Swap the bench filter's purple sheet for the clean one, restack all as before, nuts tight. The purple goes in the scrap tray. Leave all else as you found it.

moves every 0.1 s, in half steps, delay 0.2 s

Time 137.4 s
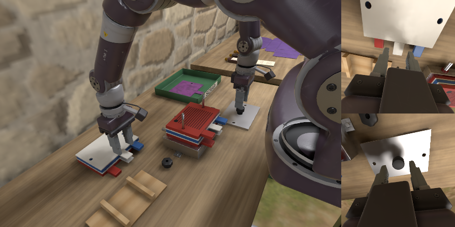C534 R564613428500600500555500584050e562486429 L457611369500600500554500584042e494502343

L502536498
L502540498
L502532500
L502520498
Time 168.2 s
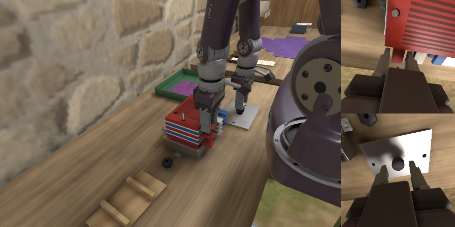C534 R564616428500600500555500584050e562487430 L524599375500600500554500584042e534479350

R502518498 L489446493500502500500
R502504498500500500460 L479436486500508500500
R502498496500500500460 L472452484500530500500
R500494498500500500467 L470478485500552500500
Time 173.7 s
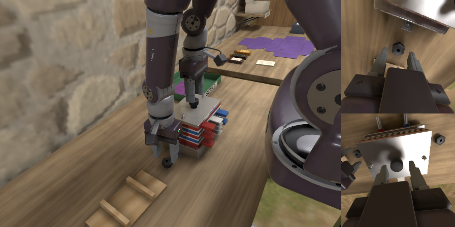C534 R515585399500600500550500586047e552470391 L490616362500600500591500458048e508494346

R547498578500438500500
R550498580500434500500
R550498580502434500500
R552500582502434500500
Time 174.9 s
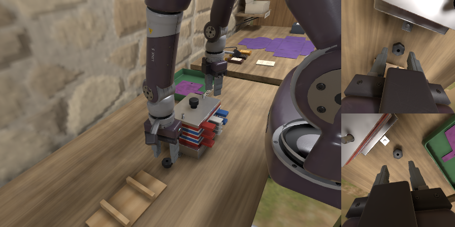C534 R536604434500600500457501590047e556479418 L490616363500600500591500458048e508494346

R502540498
R502516496 L502498498
hold
hold
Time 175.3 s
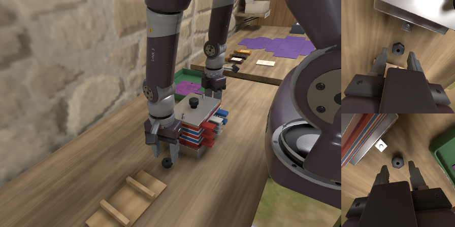C534 R537617434500600500457500590047e551492422 L490616363500600500591500458048e508494346

hold
R502516500 L502516498
R502534500 L502532498
R502538500 L502538498
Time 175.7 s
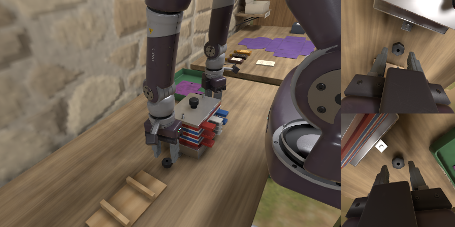C534 R536617434500600500457500590047e550492422 L490617363500600500591500458048e508494346

R500532498 L500532500
R502518498 L502518498
R502504498500500500460 L502506498502500500460
R502498498500500500460 L502498498502500500460
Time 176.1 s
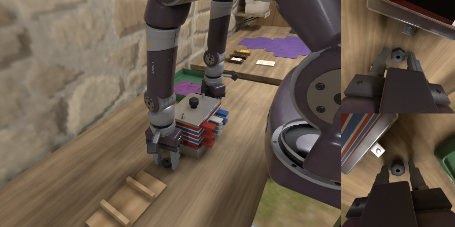C534 R536625434500600500457500590047e548499424 L490624363500600499591499458048e506500348

R502498498500500500460 L502498498500500500468
R502498498500500500490
R500494500500500500490 L500494500
R500476498500500500490 L500472500
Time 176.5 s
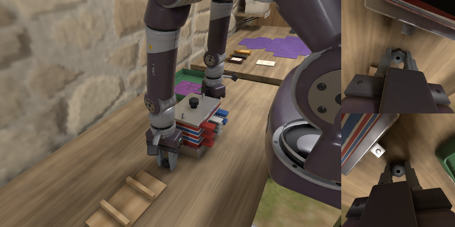C534 R536625434500600500457500590032e548499425 L491624362501600500591499458032e505501348

R502450498 L502446498
R502422498 L502416498
R502402498 L502394498
R502392498 L502384500
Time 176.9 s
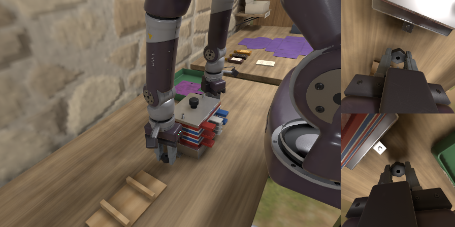C534 R536618434500600500457500590032e549495423 L490617362500600500591500458032e507496346

R500392498500498500500 L502386504500496500500
R493404491500490500500 L507406511500482500500
R488420481500478498500 L516430521498464498500
R488448479498458498500 L518458524498446498500
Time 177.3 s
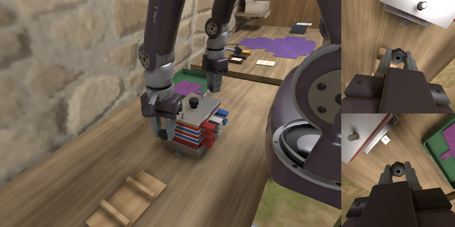C534 R536596434499600501456499590032e558477416 L491593363499600501592501460032e515478339

R488470479498442500500 L514476523500434500500
R488484479498434500500 L516488523500430500500
R488490477500432500500 L518490522500430500500
R488492477500432500500 L520492524500428500500
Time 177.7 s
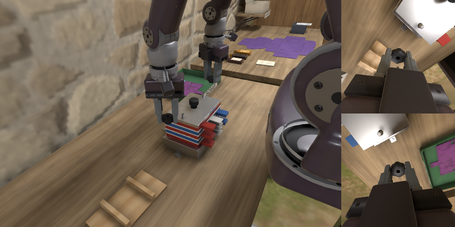C534 R534586429500600500429500570032e562469410 L494586368500600500600500500032e521472337

R488494475500434502500 L520496524502428500500
R487496473500434502500 L521498526502428500500
R487498471500434500500 L521498526500428500500
R485498473498432500500 L521498526500428500500
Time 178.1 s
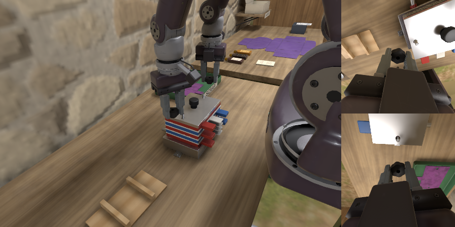C534 R531585425500600500404500528032e562468406 L498585373500600500587500550032e523472339

R485498473498432500500 L521500526500428500500
R485498473498434500500 L518500522500430500500
R487498473500434500500 L516500519502436500500
R490498477500436502500 L513508515502454500500
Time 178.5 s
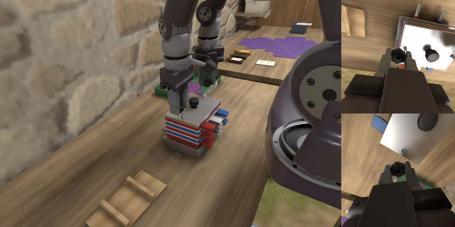C534 R527585419500600500402500479032e560468403 L502585379500600499550501587032e525473343

R492500481500440502500 L511518511500474500500
R493510485498460500500 L507514507
R493518487498480500500
R497514490
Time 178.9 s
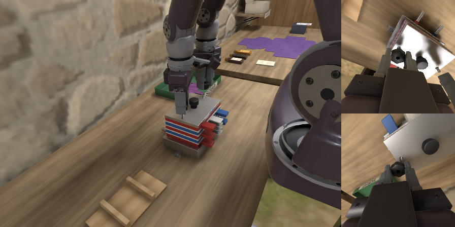C534 R525585415500600500421500438032e558468400 L505587382500600499523501597032e526475346

hold
hold
hold
L502500498
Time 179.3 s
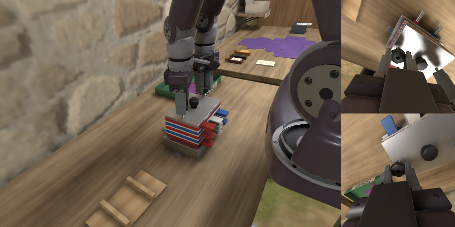C534 R524588413500600500424500435032e556470400 L505587383500600500523500597032e526475346

R500502500 L502502498
R500504500 L502506498
R502506498 L502508498
R502508498 L502510498
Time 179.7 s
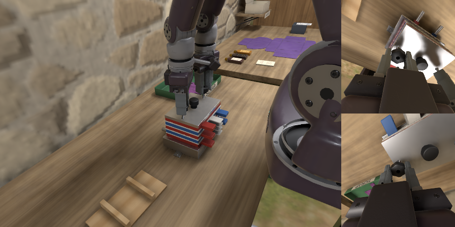C534 R524589414500600499424500435032e556470400 L505588382500600500523500597032e526476346

R502510498 L502510498
R502512500 L502512498
R502510500 L502510498
R502510498 L502510498
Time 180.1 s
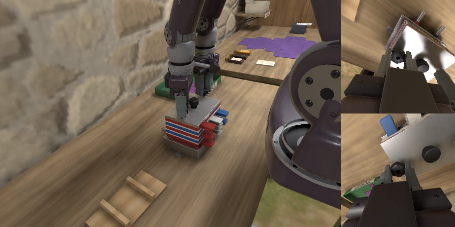C534 R524591413500600500424499435032e555472401 L505590382500600500523500597032e525477347

R502506498502498500500
R502498498500500500500 L502498498
R502498500
hold
